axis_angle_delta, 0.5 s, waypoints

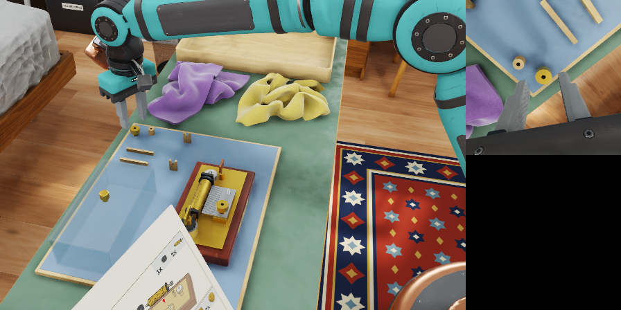R 922 -21 54, 0 0 -100, 37 93 0, 36. Camera 429 680 662, 27 -71 -65, -93 -37 2

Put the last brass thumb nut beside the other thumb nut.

position: -0.1 0.2 -2.2
